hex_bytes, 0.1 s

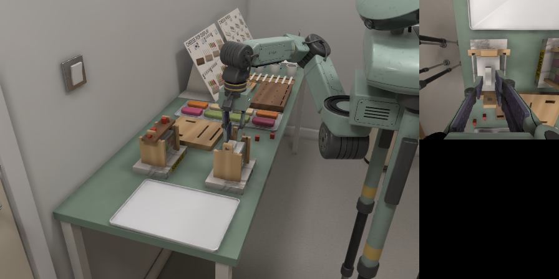R 72 541 995, 0 100 0, -94 0 34, 24. Base. Camera 694, 0 49 87, 100 0 0

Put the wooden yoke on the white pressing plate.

78D8227C77FB8027EA768800800800
